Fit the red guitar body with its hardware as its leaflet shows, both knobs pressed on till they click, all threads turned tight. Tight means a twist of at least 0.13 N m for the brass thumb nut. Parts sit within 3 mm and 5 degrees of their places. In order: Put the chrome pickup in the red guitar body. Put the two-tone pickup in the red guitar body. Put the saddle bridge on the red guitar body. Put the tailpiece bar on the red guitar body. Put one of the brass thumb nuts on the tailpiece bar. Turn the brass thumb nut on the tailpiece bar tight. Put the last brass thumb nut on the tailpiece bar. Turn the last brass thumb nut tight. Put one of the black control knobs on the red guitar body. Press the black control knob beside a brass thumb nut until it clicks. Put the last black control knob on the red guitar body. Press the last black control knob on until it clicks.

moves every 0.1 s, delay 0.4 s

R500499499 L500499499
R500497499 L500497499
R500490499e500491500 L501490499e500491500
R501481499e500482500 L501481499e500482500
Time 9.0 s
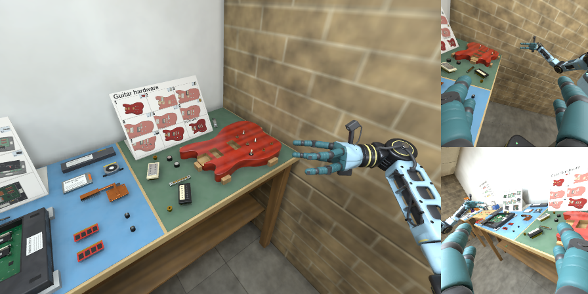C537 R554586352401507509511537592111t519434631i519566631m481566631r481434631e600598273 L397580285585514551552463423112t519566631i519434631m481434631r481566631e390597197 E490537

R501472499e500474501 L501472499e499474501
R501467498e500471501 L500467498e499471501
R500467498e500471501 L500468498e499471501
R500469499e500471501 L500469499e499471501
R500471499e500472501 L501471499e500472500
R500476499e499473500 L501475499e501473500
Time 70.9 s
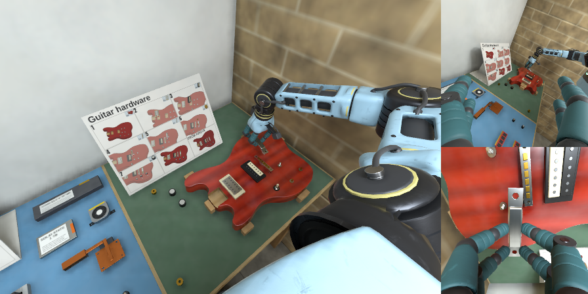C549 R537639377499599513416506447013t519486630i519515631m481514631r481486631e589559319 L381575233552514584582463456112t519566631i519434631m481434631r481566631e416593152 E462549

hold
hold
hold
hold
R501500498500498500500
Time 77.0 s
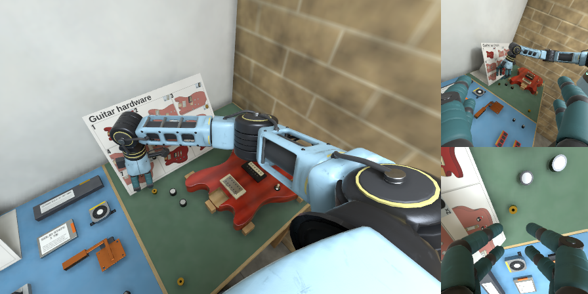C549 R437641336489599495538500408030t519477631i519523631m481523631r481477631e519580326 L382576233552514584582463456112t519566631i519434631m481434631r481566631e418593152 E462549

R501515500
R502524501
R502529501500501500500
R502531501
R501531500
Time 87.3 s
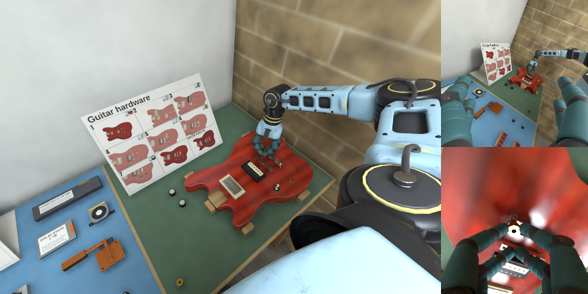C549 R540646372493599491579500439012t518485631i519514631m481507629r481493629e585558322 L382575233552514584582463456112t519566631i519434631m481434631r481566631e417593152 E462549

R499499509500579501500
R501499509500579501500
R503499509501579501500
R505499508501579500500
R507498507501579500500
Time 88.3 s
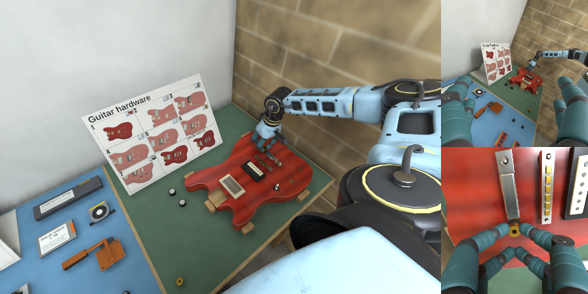C549 R541646380497599511405501469011t519486631i519514631m481506628r481494628e587558321 L381576234552514584582463456112t519566631i519434631m481434631r481566631e416593153 E462549

hold
hold
hold
hold
Rt501504499i500493498m500497499r500503499
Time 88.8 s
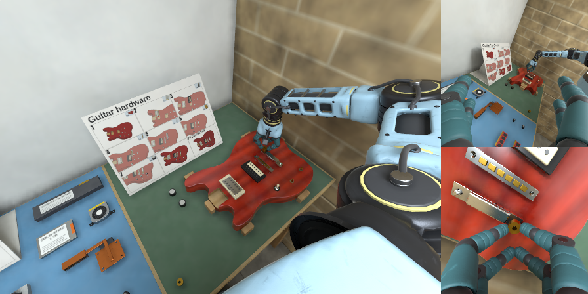C549 R544646380505599512407501537012t517485631i519514631m481506628r481494628e586558321 L381575233552514584582463456112t519566631i519434631m481434631r481566631e417593152 E462549

R499499498500496501500t501500500i500501500m500499500r500499500
R496499498500476501500t500498500i500502500m500502500r500498500
R493499498499452500500t500496500i500504500m500504500r500496500
R490499498499434500500t500496500i500504500m500505500r500496500e502497499
R490499498500425500500e501496500
R490499496500422500500i500501500m500506501r500494501
R491499494500421500500t501500500m500506502r500493502
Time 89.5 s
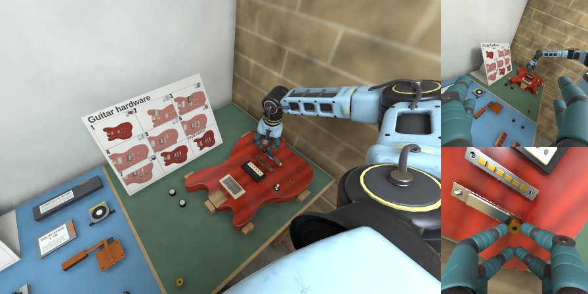C549 R544646380503599512404500526016t518484631i519516631m481508629r481492629e587558321 L382575233552514584582463456112t519566631i519434631m481434631r481566631e417593152 E462549

R493499492500421500500m500506502
R495499490500422500500r500495502
R497500489500422500500m500503501r500497501
R499500488500421501500
R501500488500421501500
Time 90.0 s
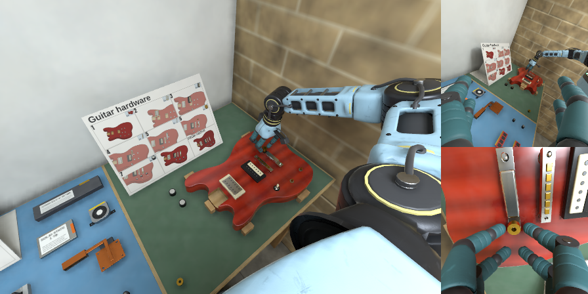C549 R539646379492599509428500431022t518481631i519519631m481515630r481485630e587558321 L381576233552514584582463456112t519566631i519434631m481434631r481566631e417593152 E462549

R504499489500421500500r500499500
R507499490500421500500
R508500491500421500500
R509500493499421500500e494499505
R510499495500422500500
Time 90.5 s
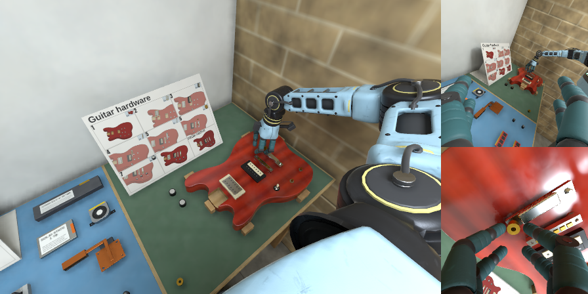C549 R538646374489599497527500404022t518481631i519520631m481518631r481482631e586558321 L381576233552514584582463456112t519566631i519434631m481434631r481566631e417593152 E462549

R511499497500422500500
R511499499500422500500
R511499502500421500500
R510499504500421500500
R509500506500421500500
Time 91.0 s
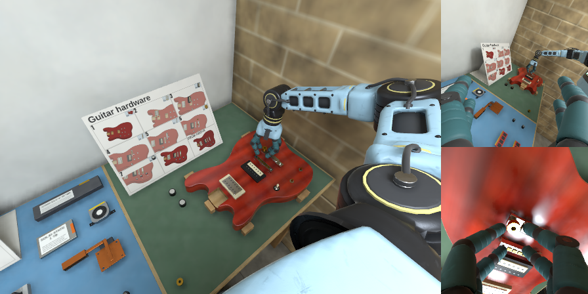C549 R541646372498599488598500479022t518481631i519519631m481519631r481481631e585558323 L381576233552514584582463456112t519566631i519434631m481434631r481566631e417593152 E462549

R508500507500421499500
R506500509500422499500
R503499510500422499500
R500499510500422500500
R499499510500425500500
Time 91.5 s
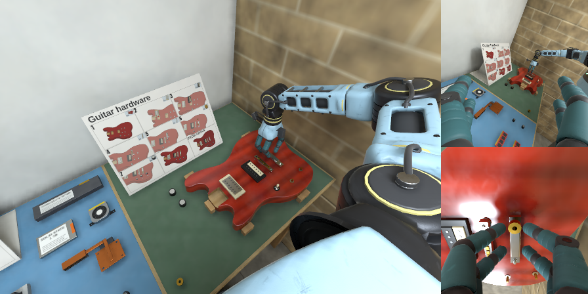C549 R546646373509599493564500577022t518481631i519519631m481519631r481481631e584559323 L381575233552514584582463456112t519566631i519434631m481434631r481566631e417593152 E462549

R499500507500445500500
hold
R500500501500488500500
hold
hold
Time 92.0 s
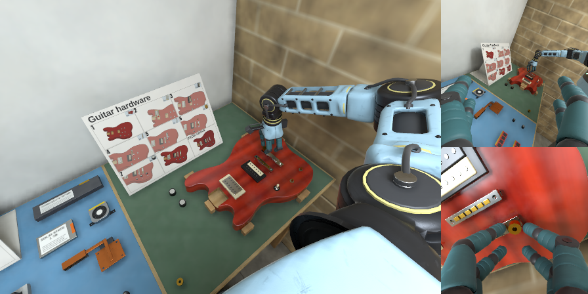C549 R546646377511599505463500593022t518481631i519519631m481519631r481481631e586558322 L381575233552514584582463456112t519566631i519434631m481434631r481566631e417593152 E462549

hold
Rt500506500i500495500m500495500r500505500
R500500499500504500500
R501500497500524500500i500495500m500495500r500505500e496498504
R502500493500548500500t500502499i500497499m500498499r500502499
R502500490500567500500t500504498i500493497m500494497r500506497
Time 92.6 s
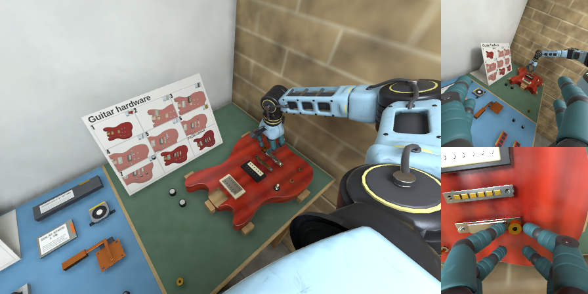C549 R546646378510599507447500585022t518481631i519519631m481519631r481481631e586558322 L381575233552514584582463456112t519566631i519434631m481434631r481566631e417593152 E462549

R501500489500575500500t500508496i500488495m500490495r500510495
R499500489500578500500m500490496r500510496
R497499489500579499500t500509496i500488495m500492497r500508497
R494499490500579500500t500508497
R493499492500579500500
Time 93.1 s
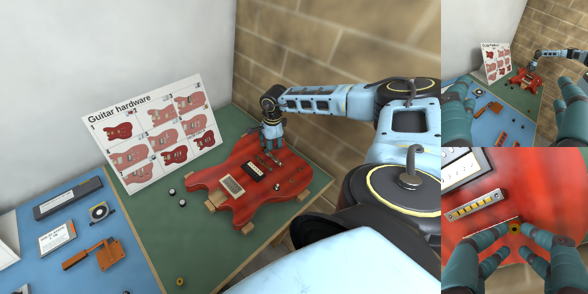C549 R546646376512599501495500600013t518486631i519515631m481512630r481488630e584558323 L381575233552514584582463456112t519566631i519434631m481434631r481566631e416593152 E462549

R491499494500578500500
R490499496500578500500
R490499498500579500500e502498499
R490499500500579500500e503496498
R490499503500579500500
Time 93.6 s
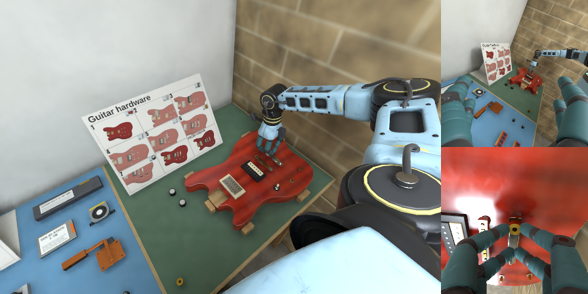C549 R544646372506599490586500551012t518486630i519514630m481506628r481493628e584559323 L381575233552514584582463456112t519566631i519434631m481434631r481566631e417593152 E462549

R491499504500579500500
R493499506500579500500
R494499508500579500500
R496499509500578500500
R498499510500578500500
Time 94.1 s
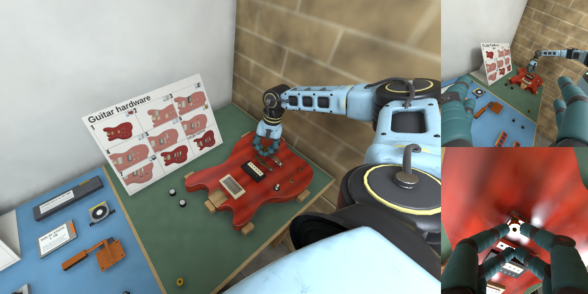C549 R540646372494599489585500448012t518486630i519514630m481506628r481493628e585558322 L382576233552514584582463456112t519566631i519434631m481434631r481566631e417593152 E462549

R501499510500578500500
R503499510500579500500
R506499509501579500500
R507499507501579500500
R509498505501579500500
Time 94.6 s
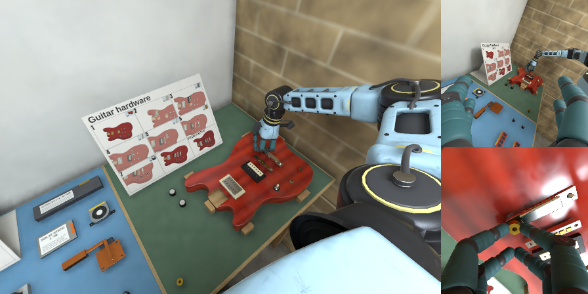C549 R538646376488599500494500400012t518486630i519514630m481506628r481493628e586558321 L381576233552514584582463456112t519566631i519434631m481434631r481566631e417593152 E462549

R510498504500579500500
R511499501500579500500e497498504
R511499499500575500500
R508498499501555500500
hold
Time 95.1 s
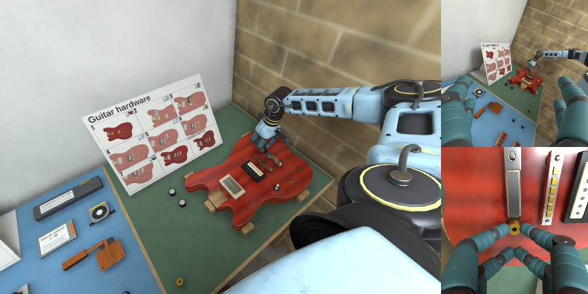C549 R540646380495599511409500459012t518486630i519514630m481506628r481493628e587558321 L381576233552514584582463456112t519566631i519434631m481434631r481566631e417593152 E462549

R502499498500513500500
hold
hold
hold
hold
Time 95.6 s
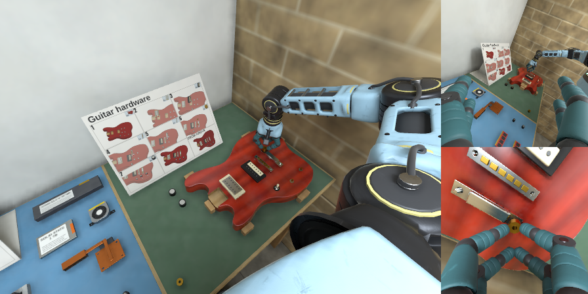C549 R544646380505599512407500536012t517486631i519514630m481506628r481493628e586557321 L381575233552514584582463456112t519566631i519434631m481434631r481566631e416593152 E462549

Rt501504499i499494498m500498499r500502499
R499499498500496500500t501500500i500499500m500501500r500501500
R496499498499476500500t500498500i500502500m500502500r500498500
R493499499499453500500t500496500i500504500m500504500r500496500
R490499499499434500500
R490500498500425501500i500502500m500502500
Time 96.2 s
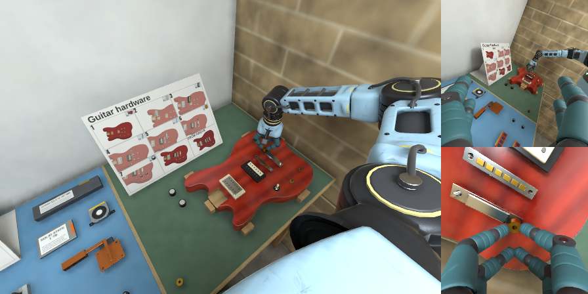C549 R544646380505599512407500538013t517486631i519515631m481507628r481493628e586557321 L381575233552514584582463456112t519566631i519434631m481434631r481566631e417593152 E462549

R490500496500422501500m500505501r500495501
R492500493500421501500t501500500m500506502r500494502
R493499491500421500500t501500500m500507503r500493503
R494499490500421500500m500506502
R496499489500421500500t501499500i500501500
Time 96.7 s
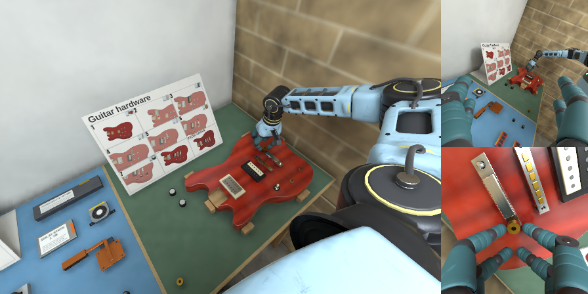C549 R540646380495599510409500459020t517482631i519518631m481511628r481489628e587558321 L381575233552514584582463456112t519566631i519434631m481434631r481566631e417593152 E462549

R498500489500421501500r500498501
R501499489500421501500
R504500489500421501500e495498505
R506499489500421500500r500499500
R508499490500421500500
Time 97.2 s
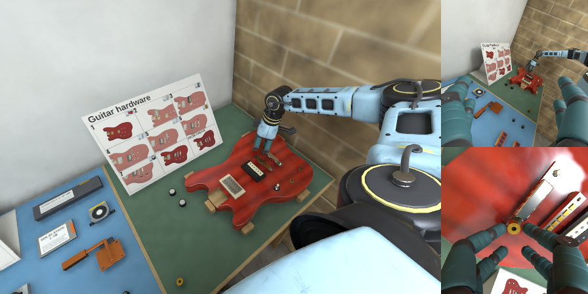C549 R538646376489599500495500400021t519481631i519519631m481518630r481482631e586558321 L381575233552514584582463456112t519566631i519434631m481434631r481566631e417593152 E462549

R509499493500422500500
R511500494500422500500
R511500497500421500500
R512500499499421500500
R511499502499421500500
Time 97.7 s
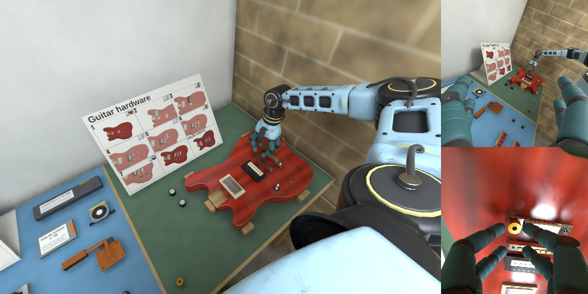C549 R540646372494599490586500449022t519481631i519519631m481519630r481481631e585558323 L381576233552514584582463456112t519566631i519434631m481434631r481566631e417593152 E462549

R510499504499421500500
R509499506500421500500
R507499508500421500500
R506499509500422500500
R503500510500422500500
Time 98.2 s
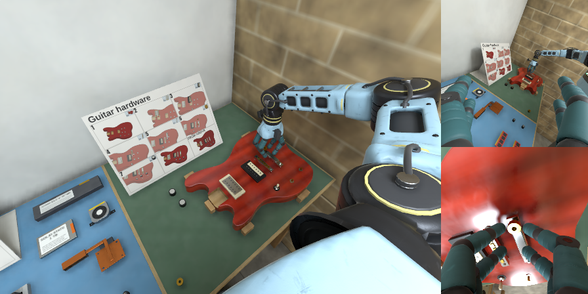C549 R545646372507599489585500552022t519481631i519519631m481519630r481481631e584559323 L381575233552514584582463456112t519566631i519434631m481434631r481566631e417593152 E462549

R501500510500422500500
R499500509500425500500e502496500
R499499507500445500500
R499499503500469500500
hold
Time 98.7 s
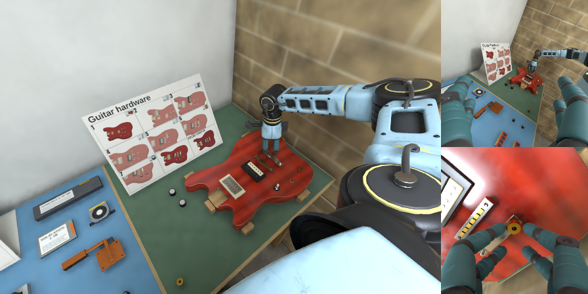C549 R546646376512599501493500600022t519481631i519519631m481519630r481481631e585559323 L381575233552514584582463456112t519566631i519434631m481434631r481566631e417593152 E462549

hold
hold
hold
hold
hold
